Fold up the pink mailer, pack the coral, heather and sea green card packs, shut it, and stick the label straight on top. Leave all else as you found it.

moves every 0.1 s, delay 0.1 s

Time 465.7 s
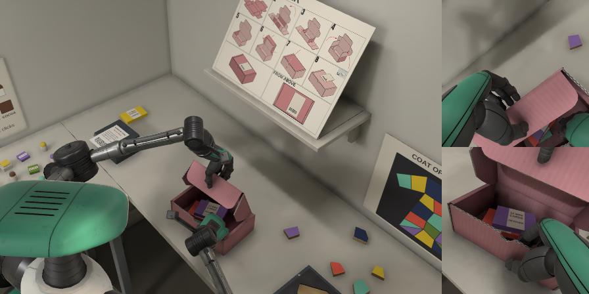C543 R490786461474592529555489583001t517539624i521557627m506554626r488551622l473550609e524762350 L501750480485598486428480433035t515477624i521427625m504428625r488431621l472428609e409722471

R500484497516500490500t499494500i500507499m500507499r501508500l499506500
R500483497518499490500t499489500i500513498m500512500r500515500l500518500
R502483495518499490500t499488500i500512499m499513500r500512500l499515500e501503478 Lt500497500i500501500
R504483491518499492500i500507500r499510500l500510500e503501475 Lt500498500i500499500m499500500
R510484482514498496500m499504500r499506500l500506500 Lt500499500
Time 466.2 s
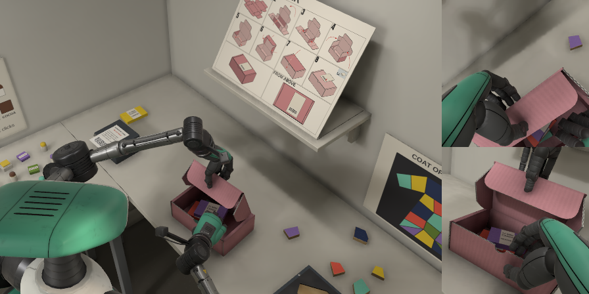C543 R491776460489583555550457575026t515527624i521569625m505567625r488565622l472567609e523764342 L501750480486598486428480433035t515477624i521427625m504428625r488431622l472428609e409722471

R516487473509496501500 Lt500499500
R527489468503495505500 Lt500501500i500499500m501500500
R536492468498494509500m499500500e531459455 Lt500499500m501499500
R543492475495493511500e533449463
R547492485493494512500e529448476 L500501501t500494499i500502500m500501500
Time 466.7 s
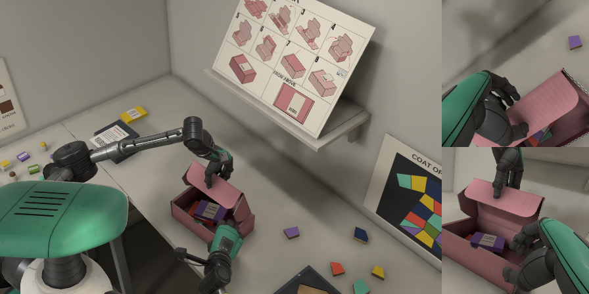C543 R503771446479577560548454575030t515525624i521570625m504569625r487570622l472571609e532755322 L501750480486598486428480433037t515479624i521425625m504427625r488431621l472428609e409722471

R544492504492495511500 Lt501493499
R536493519492496510500
R525494524494497507500
R515496518496499505500
R506498509 Lt500496500
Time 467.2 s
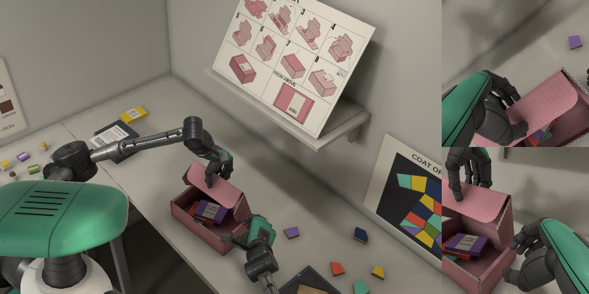C543 R520768450463579549548471583030t515525624i521570625m504569625r487570622l472572609e543737322 L501750481486598486428480433035t515477624i521427625m504428625r488431622l472428609e408722471

R502499503499500501500 Lt500498500i500500499
Lt500499500i500499500m499500500
Lt499500500
hold
Lt500499500m501500500
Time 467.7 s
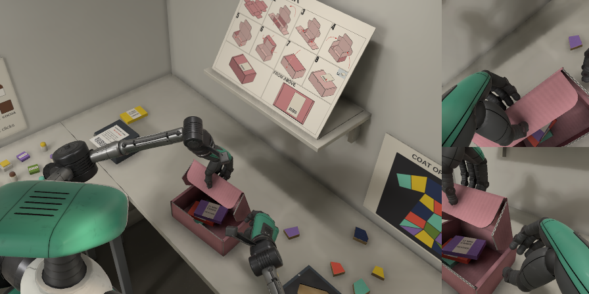C543 R521767451462579548548473583030t515525624i521570625m504569625r487570622l472572609e544737324 L501750480486598486428480433037t515478624i521425625m503428625r488431622l472428609e408722471

Lt500498500
R498500501 Lt500497500i500501500
R494500505499501500500
R490500508499502501500
R490500509
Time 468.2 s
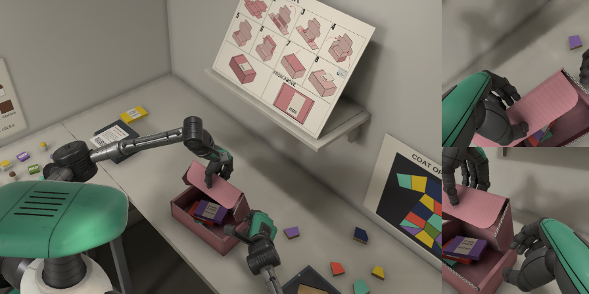C543 R519767453462579548549473583030t515525624i521570625m504569625r487570622l472572609e543737325 L501750480485598486428480433036t515478624i521426625m504427625r488431622l472428609e408722471

R493500506 L499501500t500499500i500499500
R497501503 L496502499503501498500
R498502500 L493503497505501495500
R498503499499500500500 L490505495506501493500
R498502498 L489505494507501492500e475506503
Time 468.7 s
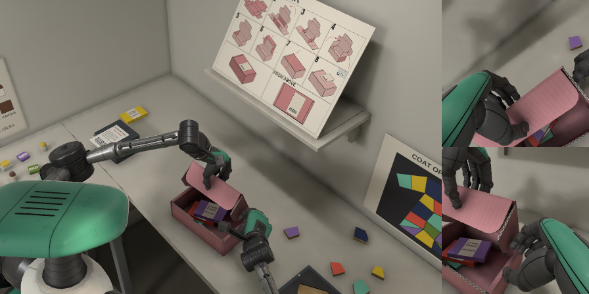C543 R517768454462579548550474583030t515525624i521569625m504569625r487570622l472572609e542740328 L499751479491599491427487433037t516478624i521425625m505427625r488431622l472428609e403724472

R500502497 L489507493509501491500t499498500i500501500e474507502
R503501494498499499500 L490509491510500490500t499497500e473508501
R509498487495497497500 L489512490511500489500t499496499i500502500m500502500
R514493480492495495500 L489514490512500487500
R515489476490493492500 L489517490513500486500t499497500i500501500m500501500
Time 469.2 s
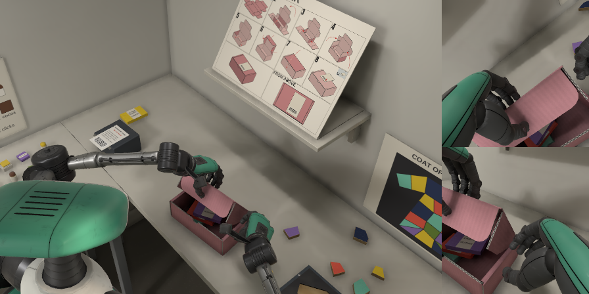C543 R519768450463582543547477585030t515525624i521569625m504569625r487570622l472572609e543738326 L495755476506600506426509434037t516478624i521425626m505427625r488430622l472428609e393727473

R513486476489491490500 L489517490514500486500t499498500
R510486478490490490500 L491516492512500487500
R507488483491491492500 L494512495509500490500i500499500
R504493490 L497507497505500494500t498499500
R502497497498498498500
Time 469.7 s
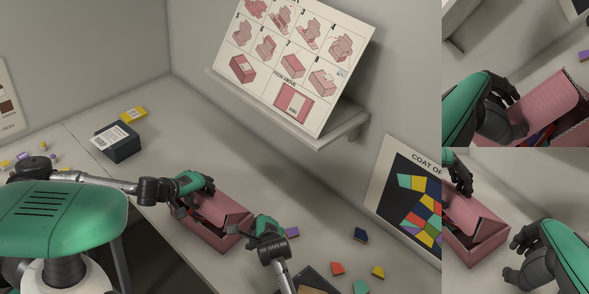C543 R525762439471593524531486594030t515525624i521569625m504569625r487570622l472572609e547726321 L492761472528593525431537438038t516479625i521425626m504427625r488430622l472428609e379735469

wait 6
R500500501
hold
hold
hold
L497507498505500495500
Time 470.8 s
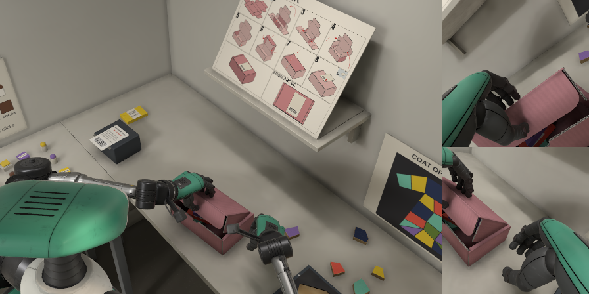C543 R525762439472593523531486594030t515525624i521569625m504569625r487570622l472572609e547726321 L492761472528593525431538438039t515480625i521425626m504427625r488430622l472428609e379735469

L493514494509499490500
R500500500 L492519492511499489500
R500500500 L493517494510500490500t499498499r500501500
L496513496507500493500r500501500
L497509497504500496500t500495499i500502499e495503497
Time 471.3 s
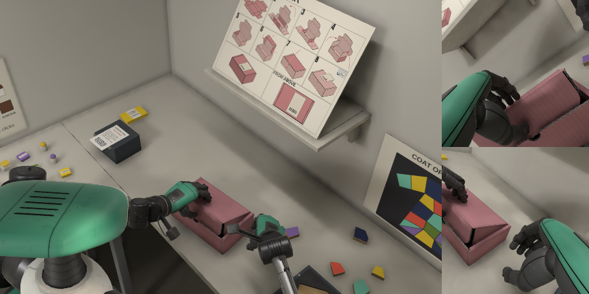C543 R525762439472593523531486594030t515525624i521569625m504569625r487570622l472572609e547726321 L490767470540584536438554443040t515480625i521424626m504426626r488429622l472428609e373740466

L499505499502500498500t500491499i500504500m500503499
Li500503500
Lm500504499r500502499
hold
hold
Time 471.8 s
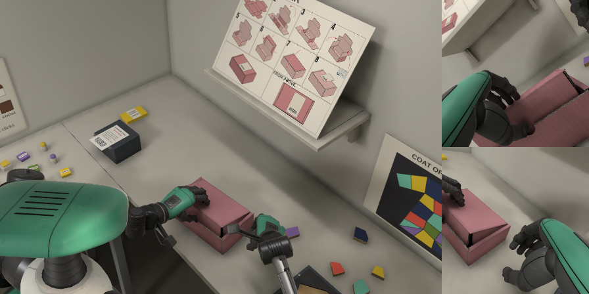C543 R525762439472593523531486594030t515525624i521569625m504569625r487570622l472572609e547726321 L489769469543581539440558445039t515479624i521425626m504425626r487429622l472428609e372741465

L499500500494500506500t500494499
L497500499489500512500t500497500i500501500m500502500r500501500
L497499498486500515500t500501500i500499500m500499500r500499500
L497501498485500515500t500503500m500499500r500498500l500499500
L498501499485500515500t500504500i500498500m500498500r500497500l500498500
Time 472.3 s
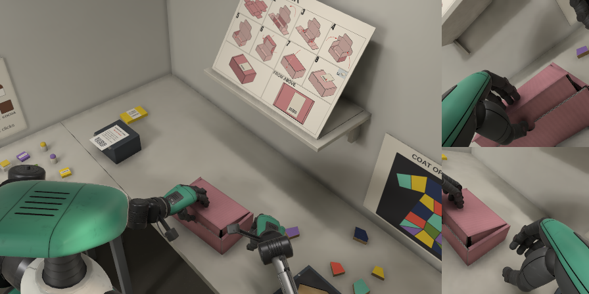C543 R525762439472593523531486594030t515525624i521569625m504569625r487570622l472572609e547726321 L488769468529592527432540438039t515478624i521424626m504423626r487429622l472428609e375737468

L499501500486500515500t500504500i500497500m500499500r500497500l500497500
L500502500486500515500t500503500m500499500r500497500l500497500
L501504500486500514500i500499500e519492506
L501507499488500512500m500501499
L501508499491500510500t500501500l500499500
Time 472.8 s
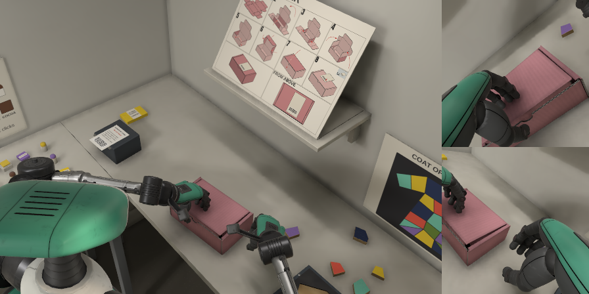C543 R525762439472593523531486594030t515525624i521569625m504569625r487570622l472572609e547726321 L486771468507600506426509433047t515482624i521421626m504419626r487425622l472425609e382734470

L500508500494500507500
L500505500m500501500
L499506500498500502500
hold
hold
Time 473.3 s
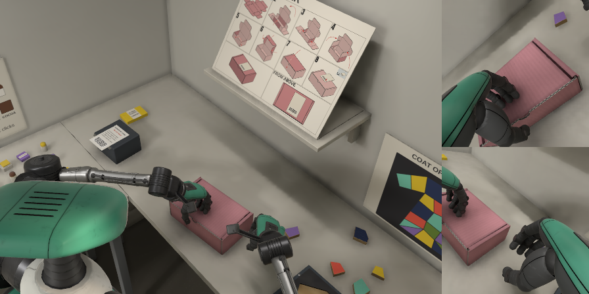C543 R525762439472593523531486594030t515525624i521569625m504569625r487570622l472572609e547726321 L487772467497600498426496433047t515483624i521421625m504421625r487425622l472424609e386734471

L497493500500500501500t500497500i500503500m500503500r500503500l500503500
L493481503500500500500t500495500i500508500m500508500r500505500l500505500
L486475515503501496500t500495500i500505500m500505500r500505500
L479480527506502492500t500495500i500505500m500505500r500504500
L472487539508503489500t500496500i500504500m500504500r500502500
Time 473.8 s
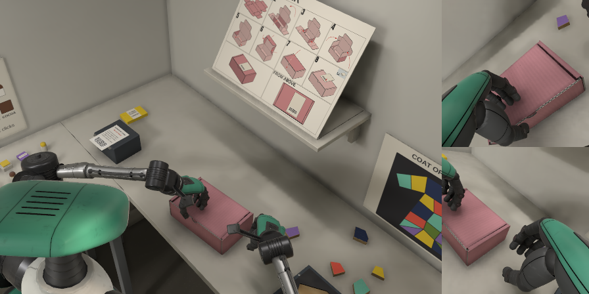C543 R525762439472593523531486594030t515525624i521569625m504569625r487570622l472572609e547726321 L483766471500600500425500433036t515479624i521428625m504428625r487430622l472429609e378730471

L469490547510503487500t500495499m500501500e443485488
L468492551511503487500t501482496i500510498m500505499e444481485
L469493549510504487500t500496500i500503500m500501500e449480482
L470494547510504487500t501489497i500507498m500504499e459480482
L473494543509503488500t499509502i500496501m499499501e467483483
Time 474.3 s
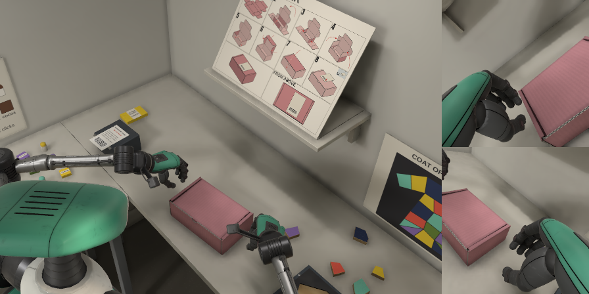C543 R525762439472593523531486594030t515525624i521569625m504569625r487570622l472572609e547726321 L470762492520597513424524439016t516466623i521436625m505432625r487431621l472429609e357724465

L480497531507502491500
L488497519504501495500
L495499508i500498500
L499499503500500499500
L500500500
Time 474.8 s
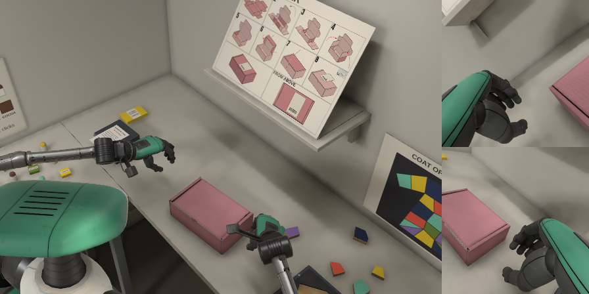C543 R525762439472593523531486594030t515525624i521569625m504569625r487570622l472572609e547726321 L462760507533592522427540445027t514474624i521432625m504432626r487431621l472429609e346718460

hold
hold
B499500505
B497498519
B495496538
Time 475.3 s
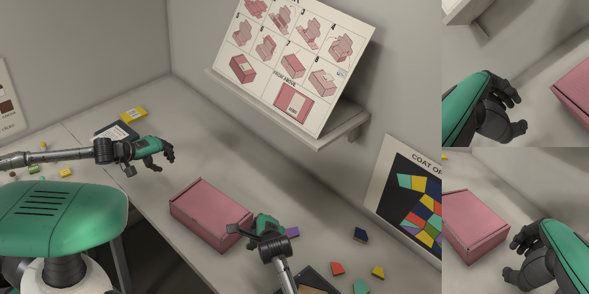C543 R523763440471593523529486595030t515525624i521569625m504569625r487570622l472572609e547726323 L460760507533592522428540443028t514474624i521432625m504432626r487431621l472429609e344718458

B493495554
B491494561
B491494560
B493495549
B496498532
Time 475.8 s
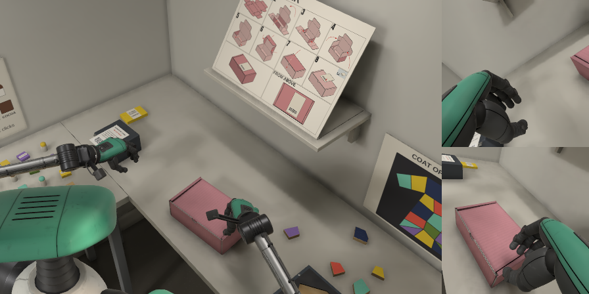C543 R507762452468593517512486598030t515525624i521569625m504569625r487570622l472572609e551726338 L432760506529592528439540432028t514475624i521432625m504432626r487431621l472429609e329718440

hold
hold
hold
hold
hold
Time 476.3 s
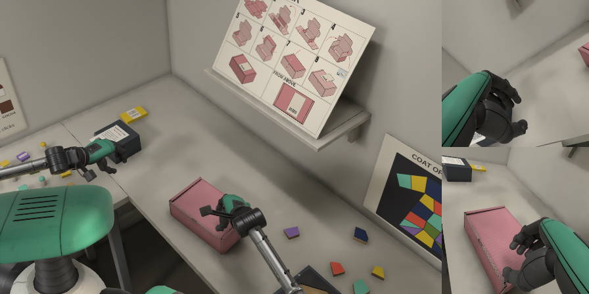C543 R503762454467593516508486599030t515525624i521569625m504569625r487570622l472572609e552726344 L426760506528592529442540429028t514475625i521432625m504432626r487431621l472429609e324718433

hold
hold
L485506515505501496500
L470511529509502493500
L460515537512503491500
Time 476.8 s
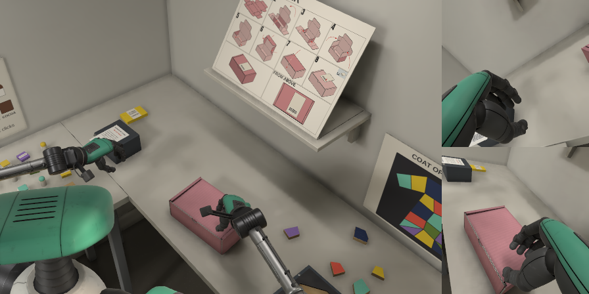C543 R503762454467593516508486599030t515525624i521569625m504569625r487570622l472572609e552726344 L421762512532588534443547432028t514475625i521432625m504432626r487431621l472429609e323718431

L461514537512504490500
L465514534511504491500
L467514531510503492500
L467514531510503492500e507532498
L464514534511502491500
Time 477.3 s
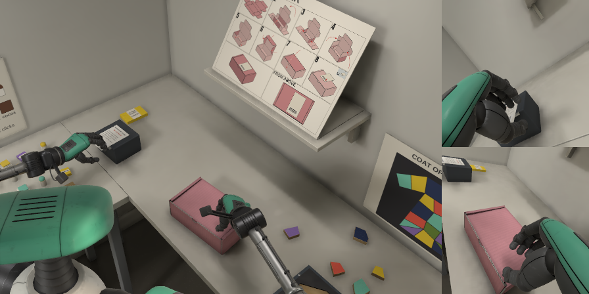C543 R503762454467593516508486599030t515525624i521569625m504569625r487570622l472572609e552726344 L406768528546576545447565445028t514475625i521432625m504432626r487431621l472429609e322722429

L468513530509502492500
L476510523507501494500
L487505514505501496500
L495502506
L499500501501500500500
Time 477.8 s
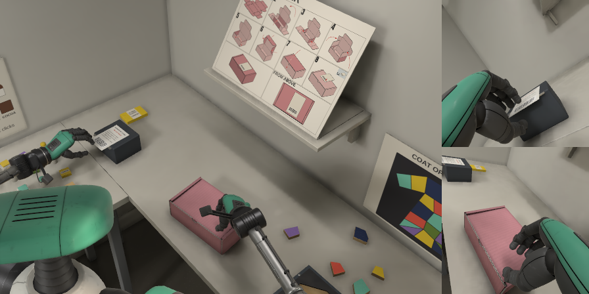C543 R503762454467593516508486599030t515525624i521569625m504569625r487570622l472572609e552726344 L394772540556564552454577456028t514475625i521432625m504432626r487431621l472429609e328735431

L500499500
hold
L502499502
L508502508
L514503514
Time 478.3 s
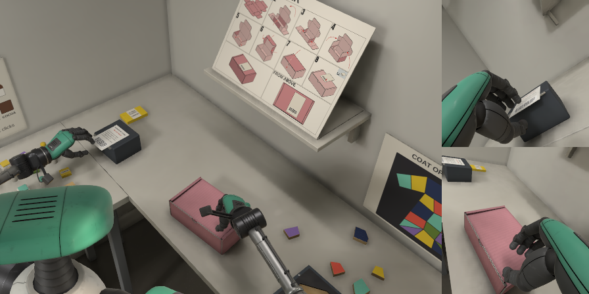C543 R503762454467593516508486599030t515525624i521569625m504569625r487570622l472572609e552726344 L395772540556564553453577456028t514475625i521432625m504432626r487431621l472429609e328735431

L518503517
L517502516500499500500
L512502511
L507501506
hold
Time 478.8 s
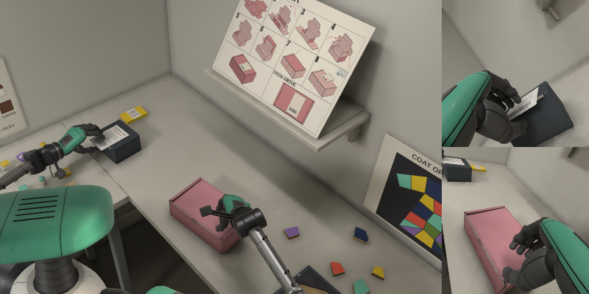C543 R503762454467593516508486599030t515525624i521569625m504569625r487570622l472572609e552726344 L402774547555564553453577456028t514475625i521432625m504432626r487431621l472429609e336739437

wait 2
L500500500
Lt501496500i500503500m500504500r500503500l500503500
L499500499t501494500i500504500m500506500r500505500l500505500
L498500498i500504500m500506500r500505500l500505500
L498499498t500495500i500504500m500506500r500505500l500505500
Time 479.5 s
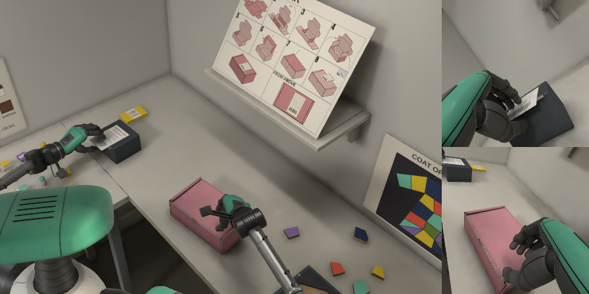C543 R503762454467593516508486599030t515525624i521569625m504569625r487570622l472572609e552726344 L403774548555564553453577456022t515471625i521434625m504435626r487434622l472432609e337739438

L498499498t500496500i500504500m500506500r500505500l500505500
L498499498t500496500i500504500m500506500r500505500l500506500
L498499497t500495500i500505500m500506499r500505500l500506500
L498500498t500495500i500505500m501501499r500505500l500506500
L497500498t500495500i500505500r500505500l500506500
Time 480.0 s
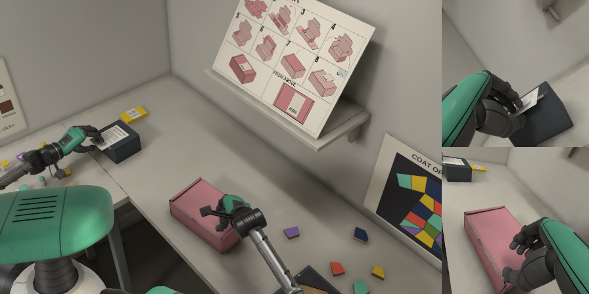C543 R503762454467593516508486599030t515525624i521569625m504569625r487570622l472572609e552726344 L402774547555564553454577456009t515465625i521441625m503442627r487442622l472440609e336739437

L497501498t500500499i500505500r500505500l500505500
L498500498t500494498i500504499m500505499r500504500
Lt501486495i500508496m500506498r501503499
L499500499t502478492i499511495m500508497r501504498
Lr501505498
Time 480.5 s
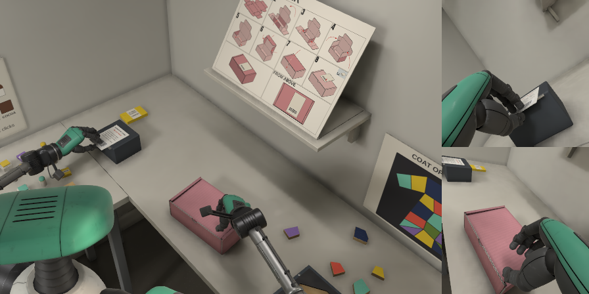C543 R503762454467593516508486599030t515525624i521569625m504569625r487570622l472572609e552726344 L401773546555564553454577456003t515461624i521444626m504442626r487446623l472447609e335738436

Lt502484493i499511495m500509495r501506497
Lm501510496
Lt502486494
hold
Lm500509496
hold
L500498499
L500489500
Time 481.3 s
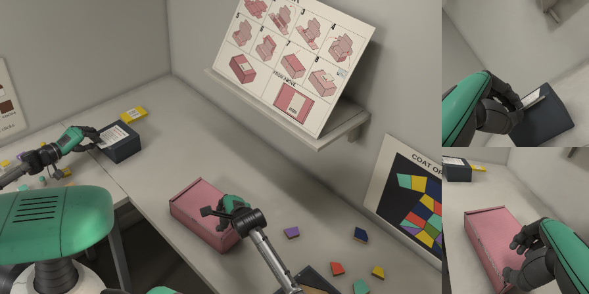C543 R503762454467593516508486599030t515525624i521569625m504569625r487570622l472572609e552726344 L401773546556563554454577457000t515457623i521444625m504443626r488446622l472447609e335738436

L501480501
L502472502
L503468502i500509497r499500500
L504464504
L505463501
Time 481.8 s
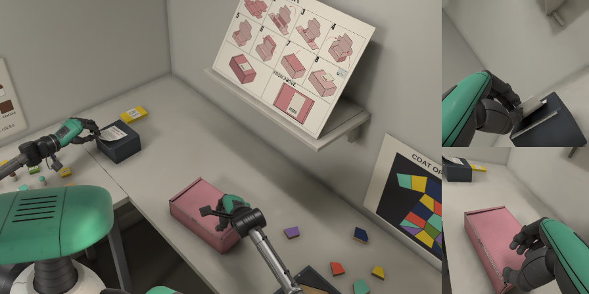C543 R503762454467593516508486599030t515525624i521569625m504569625r487570622l472572609e552726344 L401763547555564553454577456000t515456623i521445624m504446625r488451620l472447609e332733437

L506461497
L513467488
L524477478501500499500
R501500501500499499500 L536490469
R503500503500498498500 L543497465501499499500
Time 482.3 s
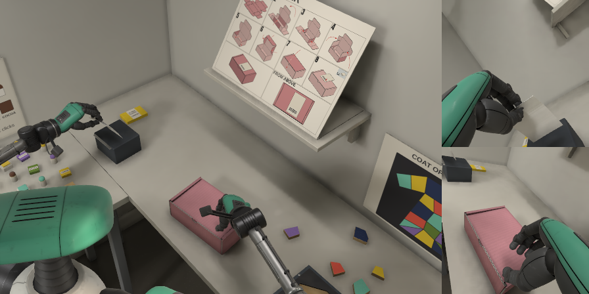C543 R503762454467593516508486599030t515525624i521569625m504569625r487570622l472572609e552726344 L407747543555564554454577456000t515456623i521446625m504446625r487450620l472447609e328725435

R508500508499496496500 L546500464
R513499514498492492500 L546502463i499510496r501500500
R518499520497488489500 L546501463501500499500
R521500523496486487500 L546501463501499498500
R522501524496486486500 L546501463
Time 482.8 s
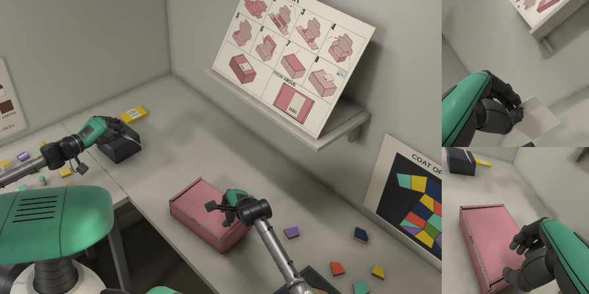C543 R510763460477597509493489599030t515525624i521569625m504569625r487570622l472572609e550726354 L432746522555562555456578456000t515456623i521446625m504446625r488450620l472447609e330738431

R522500524497486486500 L546500463501499499500
R521500523497486487500 L546500462e523528500
R519500521497487488500 L546501462501500499500e527528500
R513500514498491491500 L546501462501500499500e531529500
R506500506 L546502462501499499500e536531498
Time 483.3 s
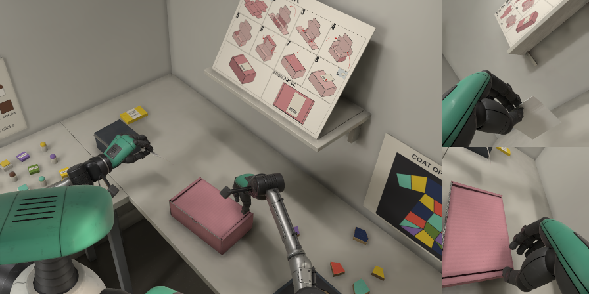C543 R520763471496600500470499595030t515525624i521569625m504569625r487570622l472572609e547725366 L453746505556561557458580457000t515456623i521446625m504446625r488450620l472447609e340751431

L546501462
L547500462501499499500
L547500462t501488495m501507496
L546501462e546522490
L545501463501499499500e545518489
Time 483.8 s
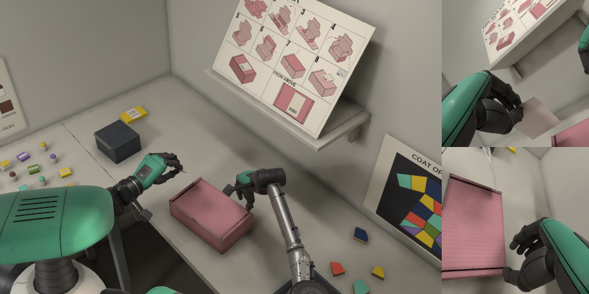C543 R522763472500600500467500594030t515525624i521569625m504569625r487570622l472572609e546725368 L476746486556559559460581457000t515456623i521446625m504446625r488450620l472447609e360766428

L544503464
L538508471
L528514480
L516516490
L507513497
